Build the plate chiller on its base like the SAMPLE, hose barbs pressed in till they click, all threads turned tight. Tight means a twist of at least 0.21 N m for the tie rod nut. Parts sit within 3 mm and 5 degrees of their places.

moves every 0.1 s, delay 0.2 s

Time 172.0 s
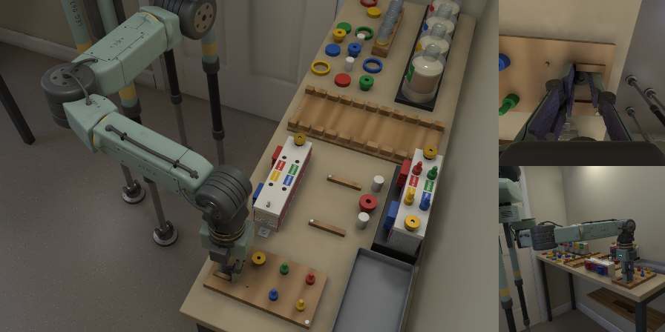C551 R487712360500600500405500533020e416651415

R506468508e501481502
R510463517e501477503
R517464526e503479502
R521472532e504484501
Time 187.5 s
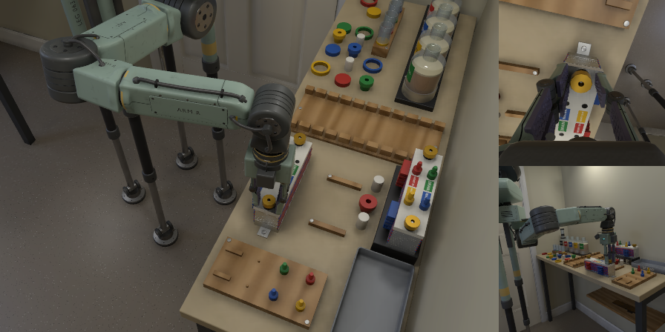C551 R506697389500600500401500511035e420636416

R500500500500446500500e499510498
R500500500500445500500
R500500500499445500500e501509498
R500501500500446500500
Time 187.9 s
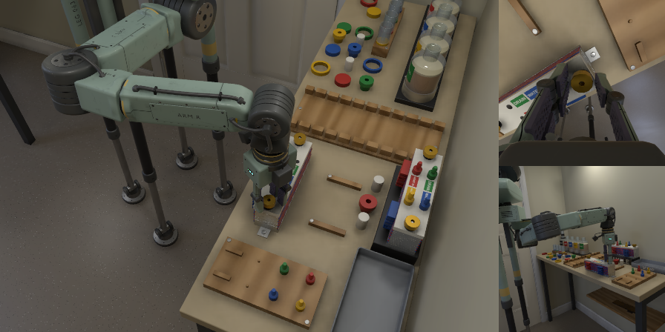C551 R506697389500600500425501434035e420642415

R500500500500446500500e501509498
R500500500500445500500
R500500500499445500500e500507499
R500500500499445500500
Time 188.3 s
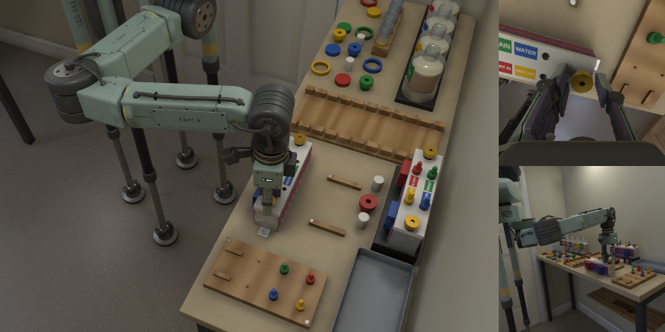C551 R506696389500600500497500400035e420646414

R500500500500445500500e501505499
R500501500500445500500
R500500500500445500500
R501500500500446500500e501505499
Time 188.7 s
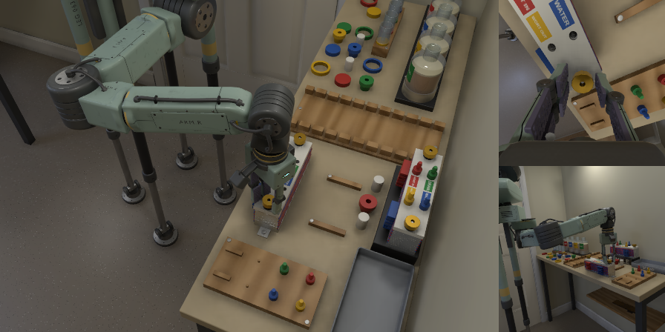C551 R506697389500600500572500431035e420650413

R501500500500445500500e499492501
R500500500499445500500e498488502
R500500500499445500500
R500500500500446500500e501506499
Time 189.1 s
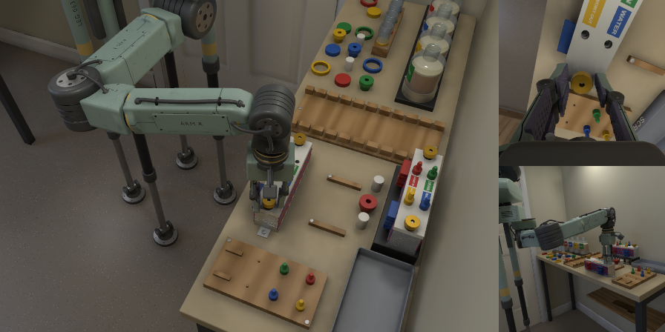C551 R506697389500600500600500507035e420651413

R500500500500445500500e501506499
R500500500500453500465
R500500500500491500500e500501500
R500500500500533500500
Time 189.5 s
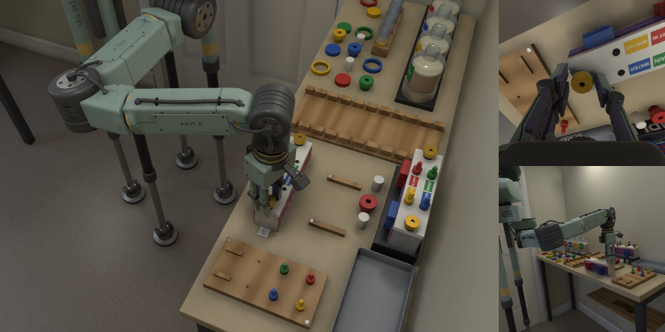C551 R506697389500600500564500577035e420651413

R499500500500552500500e497492502
R500499500500555500500
R500499500500555500500e500491501
R499499500500556500500e498491502
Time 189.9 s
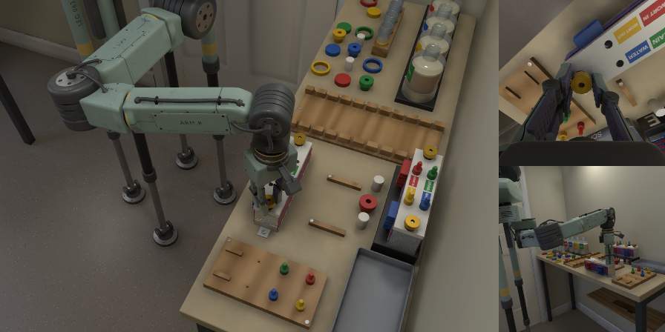C551 R506697389500600500591500541025e420650413

R499499500500555500500e499490502
R499499500501556500500
R499499500501555500500e499490502
R499499500500555500500
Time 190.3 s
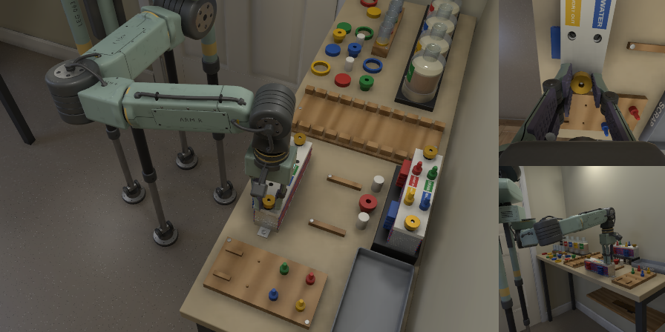C551 R507697389500600500591500459025e420647413

R499499500500555500500e498488503
R499499500500554500500
R499499501500554500500e499488503
R499499501501556500500
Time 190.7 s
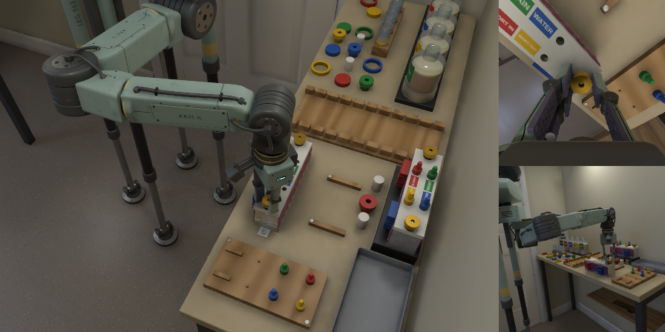C551 R507697389501600500531500405025e420642414

R499499501501556500500e501486503
R499499501501555500500
R499499501501555500500e500486504
R499499501501555500500
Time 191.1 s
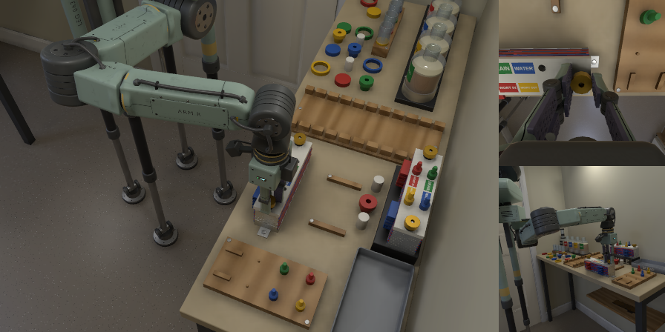C551 R506697388500600500450500413025e420637415

R500499501501554500500e501485504
R500499501501554500500
R500499501501556500500e500498501
R500499501500556500500
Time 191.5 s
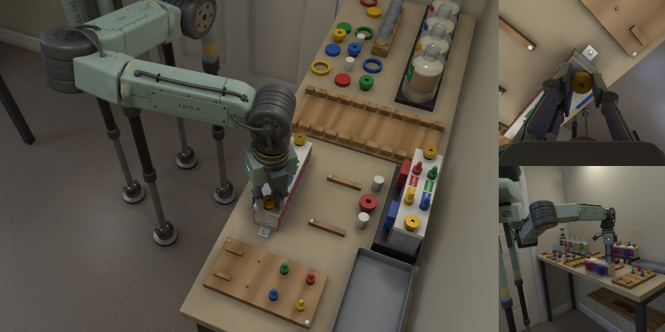C551 R506697388500600500402500478025e421631417

R500499501500555500500e499498501
R500499501500554499500e498505499
R500499501500555499500
R500499501500551500500
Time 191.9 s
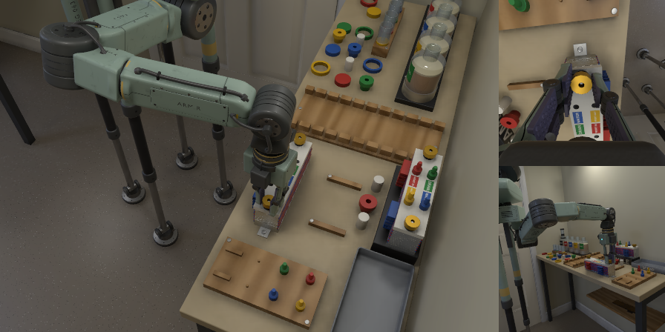C551 R506697389500600500419500558025e421630417

R500499500500532500500
R500499500500511500500
hold
hold
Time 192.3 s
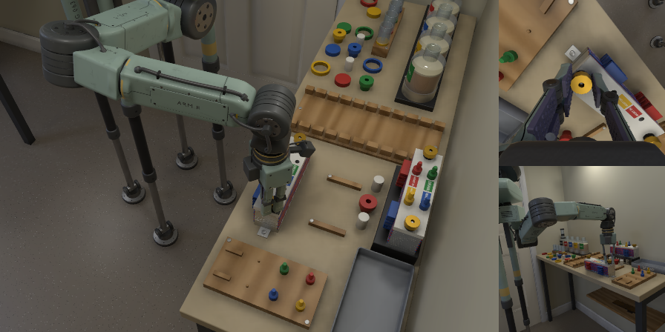C551 R506697389500600500465500594025e421629418

hold
hold
R500498500
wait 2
R500498500500477500510e499504499
R500498500500453500500
R500498500500446500500e498514496
R500500500500445500500
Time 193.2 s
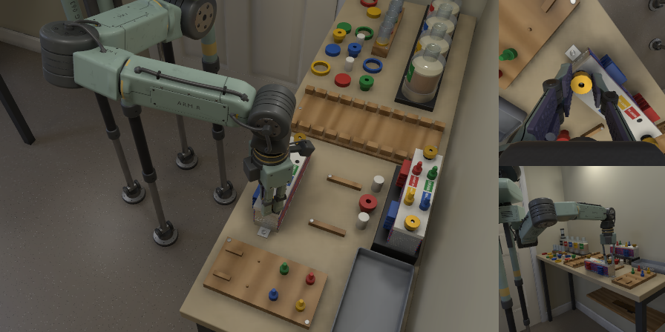C551 R506697389500600500452500588025e421630418

R500501500500445500500e498513497
R500501500500445500500
R500500500500445500500e500511497
R500500500500445500500
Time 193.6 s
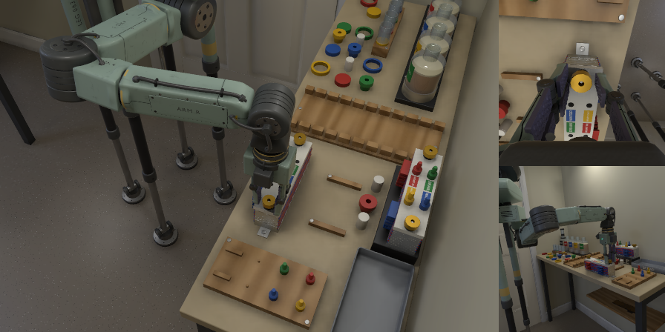C551 R506696389500600500403500525035e420636416

R500500500500445500500e499510498
R500500500500445500500
R500500500499446500500e500510498
R500501500499446500500
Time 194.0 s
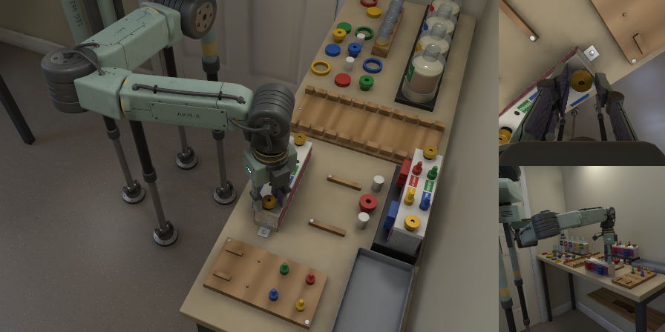C551 R506696389501600500417501444035e420641415

R500500500500445500500e501510498
R500500500500445500500
R500500500500444500500e500507499
R500500500499445500500
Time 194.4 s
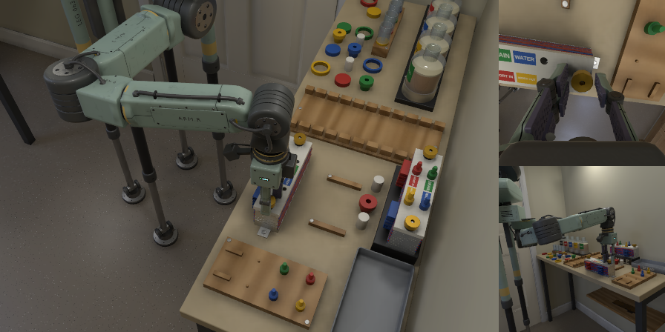C551 R506696389501600500484500401035e420646414

R500500500499445500500e501505499
R500500500500445500500
R500500500500445501500e503507498
R500500500500445500500
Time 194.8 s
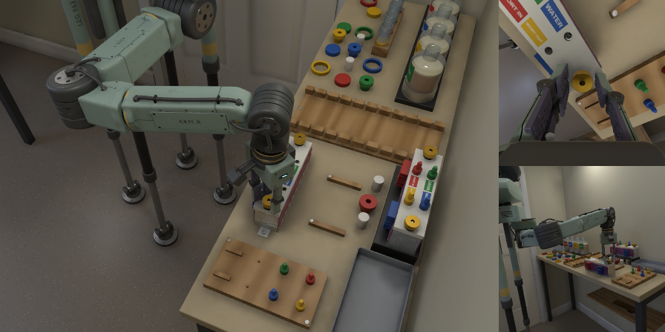C551 R506696389501600500563499423035e420649413

R500500500500445500500e499494501
R500500500500445500500e498486502
R500500500499444500500
R500500500500445500500e501505499
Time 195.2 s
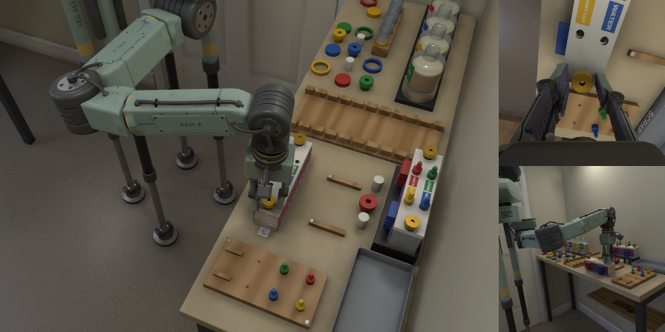C551 R506696389500600500600500494035e420651413

R500500500500445500500
R500500500500453500465e499504500
R500500500500490500500
R500500500500532500500
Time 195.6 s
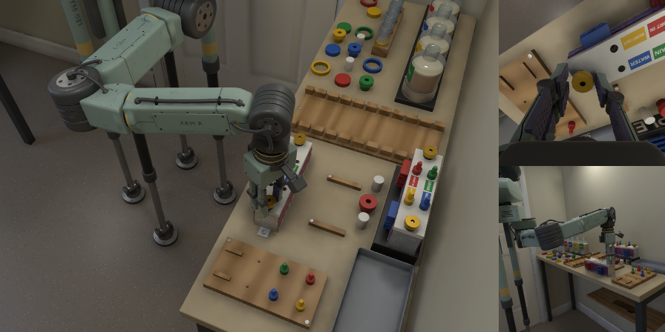C551 R506696389500600500571500570035e420651413

R500500500500552500500e499494501
R500500499500556500500
R499500499500556500500e498491502
R499500499500556500500
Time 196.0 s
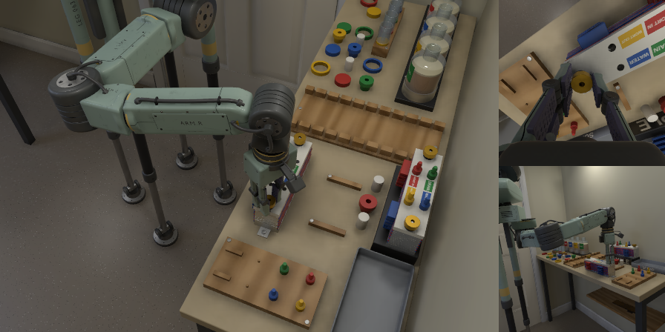C551 R506696389500600500587500550026e420650413

R499500499500556500500e498491502
R499500499500556500500
R499500499500555500500e499490502
R499500499500556500500e499486503
